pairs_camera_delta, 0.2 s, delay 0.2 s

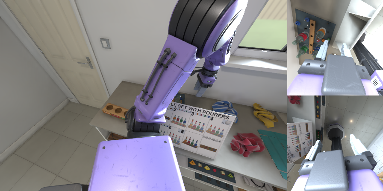R 438 271 113, 0 70 72, 9 71 -69, 94. L 321 -24 567, 0 70 71, -15 70 -70, 46. Base. Head 85 46. Camera 703, 0 -70 -72

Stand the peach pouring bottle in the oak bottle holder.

R: position x=-1 y=-1 z=+0 rotation rx=-0.1 ry=+0.0 rz=+0.0 | L: position x=-34 y=-15 z=+100 rotation rx=+0.5 ry=+5.3 rz=+4.7 | base forward=+0 left=+0 turn_left=+0.0 | head pan=-0.1 tilt=+0.0
